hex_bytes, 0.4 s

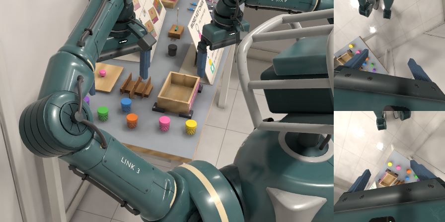R 173 678 1002, 0 100 0, -86 0 -51, 110. L -70 584 793, 0 100 0, -86 0 -52, 110. Base. Camera 1024, 3 64 77, 100 -5 0

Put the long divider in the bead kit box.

80080080080080080000080080080080080080000091B49B9E5
